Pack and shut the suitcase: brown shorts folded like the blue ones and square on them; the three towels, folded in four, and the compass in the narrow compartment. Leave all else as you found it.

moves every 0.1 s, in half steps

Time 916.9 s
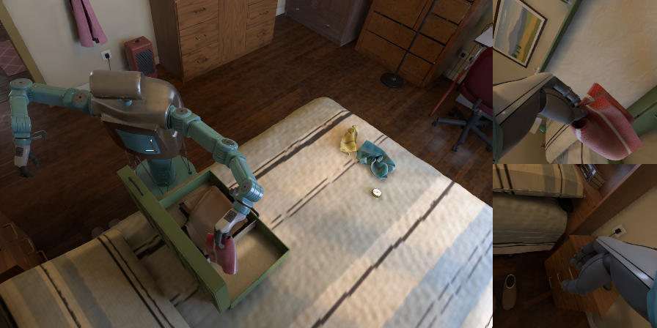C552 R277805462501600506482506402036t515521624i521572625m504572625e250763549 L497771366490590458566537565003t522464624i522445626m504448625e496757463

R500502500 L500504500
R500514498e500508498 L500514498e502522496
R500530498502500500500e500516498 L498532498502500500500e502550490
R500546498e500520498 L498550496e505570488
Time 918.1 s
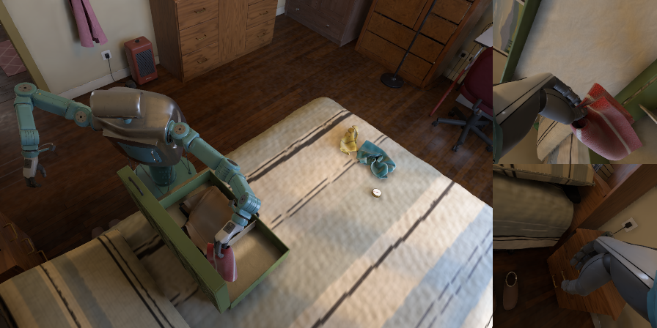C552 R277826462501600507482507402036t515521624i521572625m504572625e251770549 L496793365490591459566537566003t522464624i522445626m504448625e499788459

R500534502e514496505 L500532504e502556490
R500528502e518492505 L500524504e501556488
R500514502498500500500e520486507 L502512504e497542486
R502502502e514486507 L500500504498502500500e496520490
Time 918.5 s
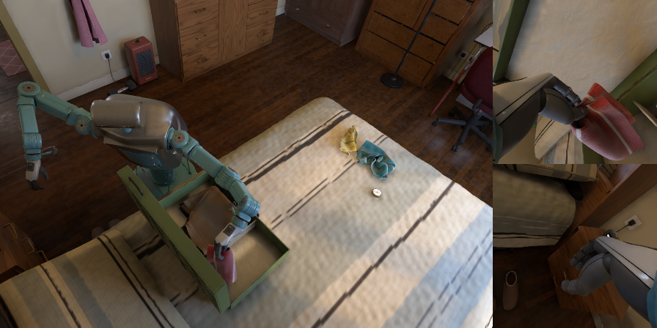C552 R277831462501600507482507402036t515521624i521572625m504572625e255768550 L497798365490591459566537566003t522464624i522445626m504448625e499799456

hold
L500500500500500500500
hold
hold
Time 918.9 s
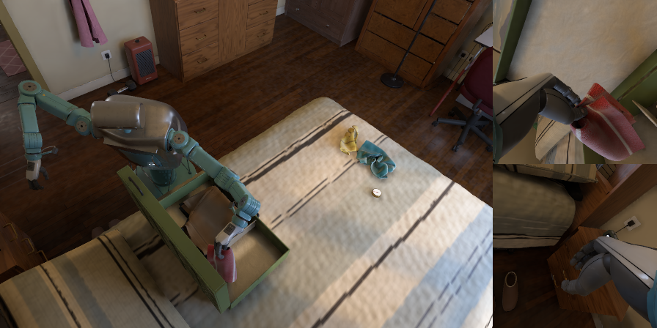C552 R277831462501600506482506402036t515521624i521572625m504572625e256767550 L497797366490590458566537565003t522464624i522445626m504448625e499799456

hold
hold
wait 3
L494502496
L490504492500502500500
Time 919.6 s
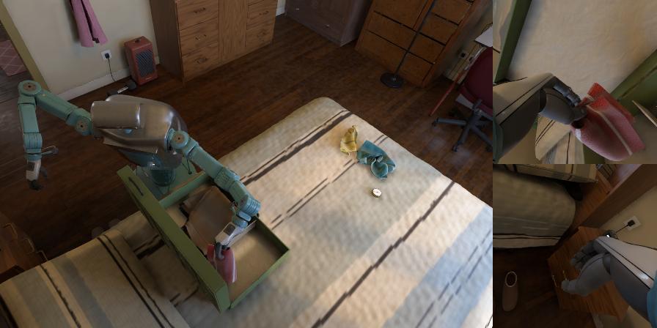C552 R277831462501600506482506402036t515521624i521572625m504572625e255767550 L496797366490590458566537565003t522464624i522445626m504448625e499799456

L485506485500504500500
L485508483500504500500
L491514490500504500500
L502518498
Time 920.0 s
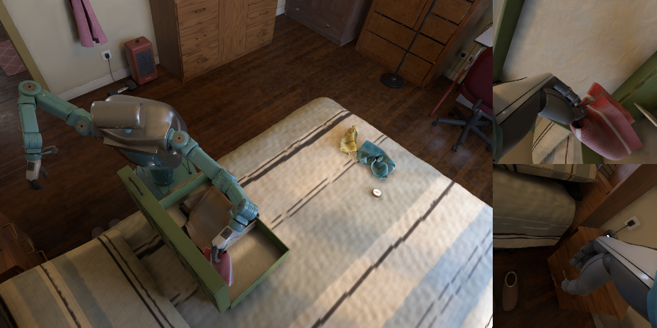C552 R277831462501600506482506402036t515521624i521572625m504572625e255767550 L493799363489590459568537564003t522464624i522445626m504448625e497799453

L514518507
L519514513498500502500
L521512515
L521512515498500502500
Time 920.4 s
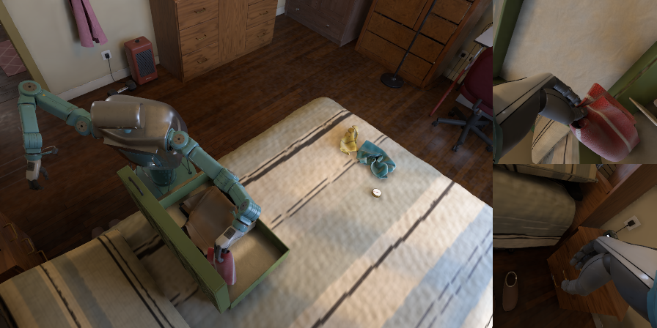C552 R277831462501600506482506402036t515521624i521572625m504572625e255767550 L497803365488590458567538563003t522464624i522445626m504448625e499801456

L523512517498500502500
L523510517498500504500
L523512515
L523514515498500502500
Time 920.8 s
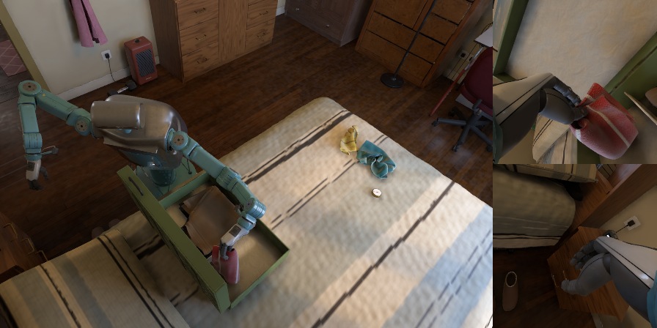C552 R277831462501600506482506402036t515521624i521572625m504572625e255767550 L501805368487589457567541563003t522464624i522445626m504448625e501803460

L521514515
L521514515498500502500
L521514515498500504500
L521516515
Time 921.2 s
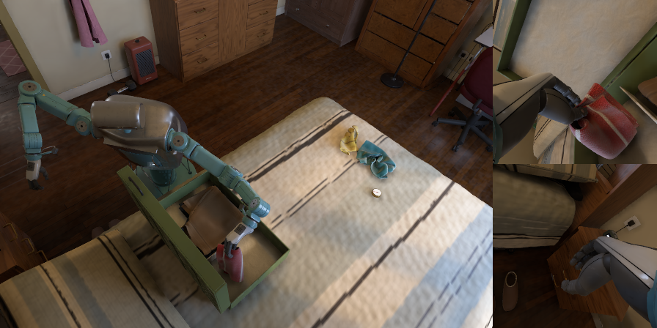C552 R277831462501600506482506402036t515521624i521572625m504572625e255767550 L506808371485588455566543562003t522464624i522445626m504448625e503804463

L521516515498500502500
L521514513
L521514513
L521516513
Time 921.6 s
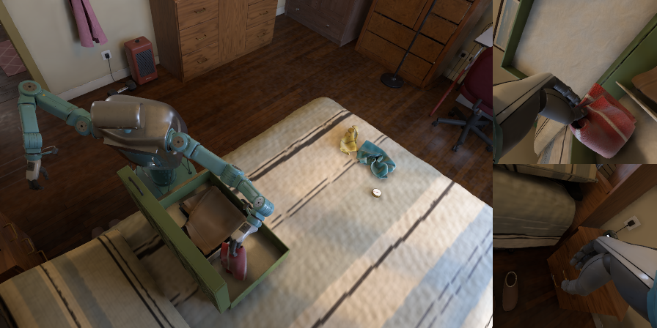C552 R277831462501600506482506402036t515521624i521572625m504572625e255767550 L511811374484588454565544562003t522464624i522445626m504448625e505805466

L521518513498500500500
L521516513
L521516513
L521516513
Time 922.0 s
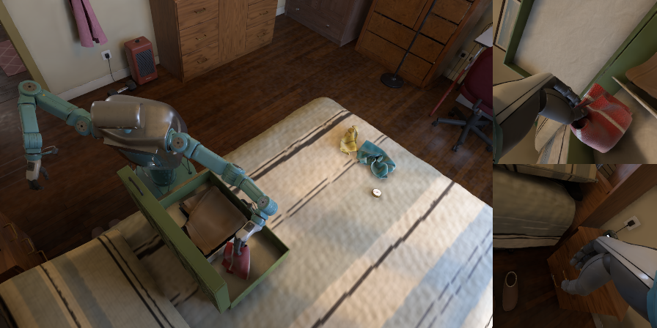C552 R277831462501600506482506402036t515521624i521572625m504572625e255767550 L515814376484587453565545561003t522464624i522445626m504448625e506806468

L521516513498500500500
L521516513
L517514511
L512510507
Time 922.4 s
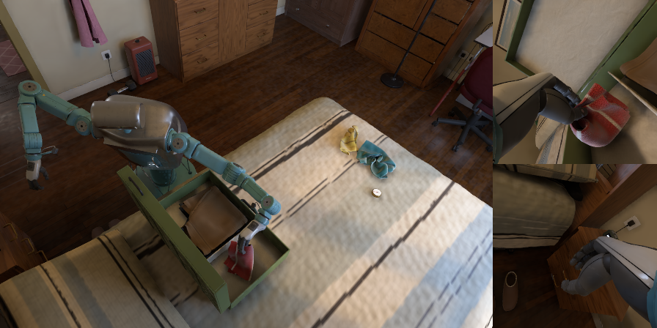C552 R277831462501600506482506402036t515521624i521572625m504572625e255767550 L520818379484587453565545561003t522464624i522445626m504448625e507806470

L508504504
hold
hold
hold
hold
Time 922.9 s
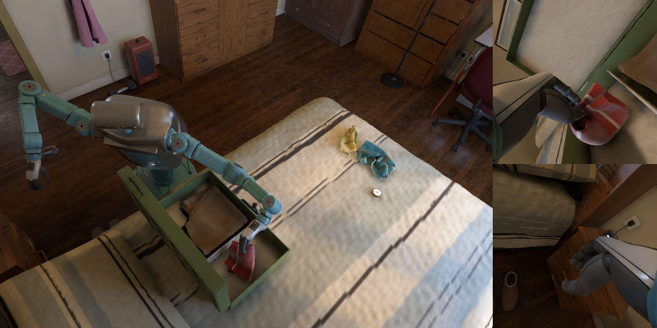C552 R277831462501600506482506402036t515521624i521572625m504572625e255767550 L521819380484587453565545561003t522464624i522445626m504448625e507806470

L504504502
L508508504
L514514507500500498500
L518518509502500496500
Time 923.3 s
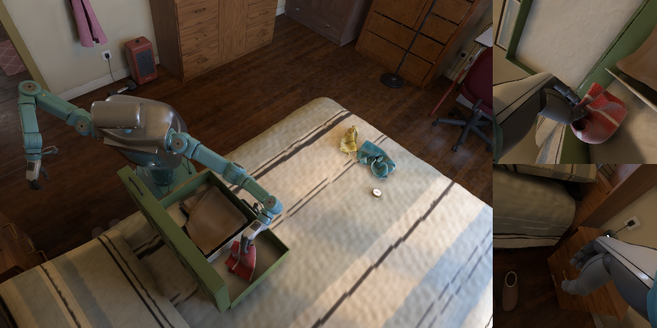C552 R277831462501600506482506402036t515521624i521572625m504572625e255767550 L523821381485587453566544561003t522464624i522445626m504448625e507806470

L519520511502500496500
L519518511502500496500
L519518511
L519518511502500496500
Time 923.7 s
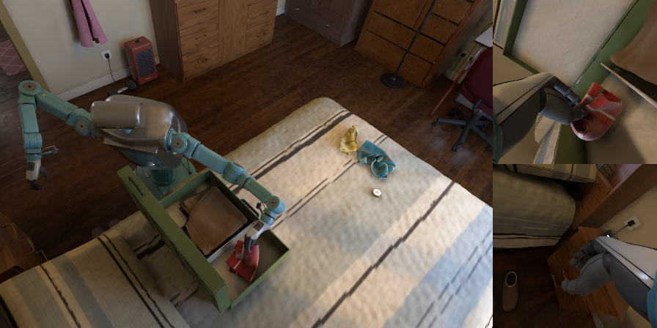C552 R277831462501600506482506402036t515521624i521572625m504572625e255767550 L527825383487588454566542562003t522464624i522445626m504448625e507806470

L517518511
L517518511502500496500
L517520511
L517520511502498496500
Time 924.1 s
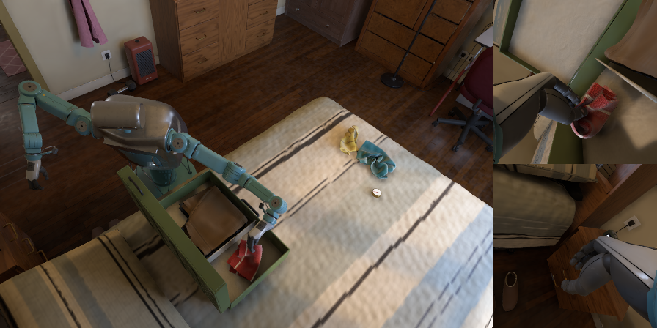C552 R277831462501600506482506402036t515521624i521572625m504572625e255767550 L531829386489589455567540562003t522464624i522445626m504448625e507806470

L516522509502498496500
L516522507502500494500
L514524507502500494500
L514524507504500494500
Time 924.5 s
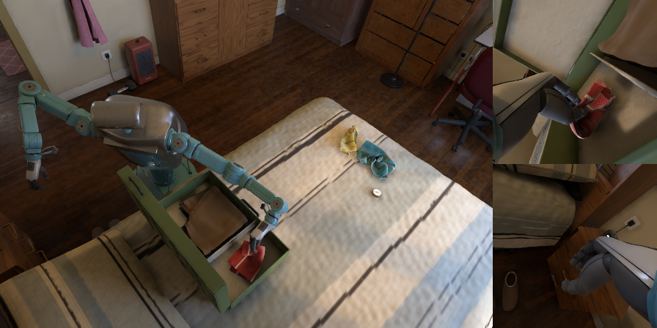C552 R277831462501600506482506402036t515521624i521572625m504572625e255767550 L534834387493590457568536564003t522464624i522445626m504448625e507806470

L514524509504500494500
L512522507502500494500
L512524507502498494500
L510524504502498494500t496481493
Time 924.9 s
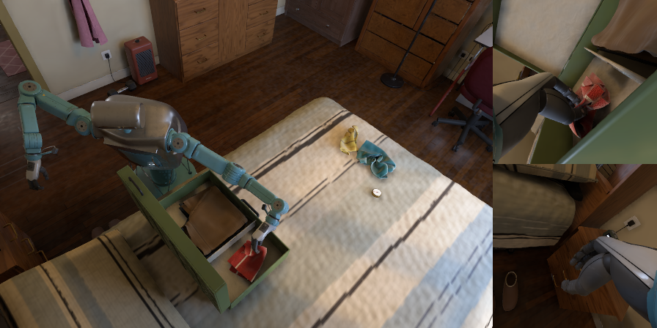C552 R277831462501600506482506402036t515521624i521572625m504572625e255767550 L537838389496591458569532564003t522465624i522445626m504448625e507806469

L506522502502500494500
L504518500502500496500
hold
L500504500500500498500
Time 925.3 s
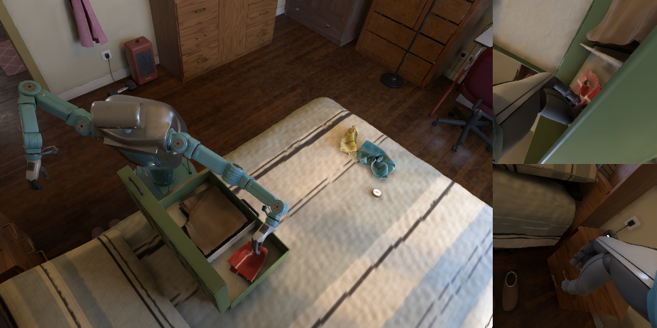C552 R277831462501600506482506402036t515521624i521572625m504572625e255767550 L538842389499591459570530565003t522465624i522446626m504448625e506807469

hold
hold
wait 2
L502500500t495488496i498507497m500500499
Lt494502499i499493500m500489500
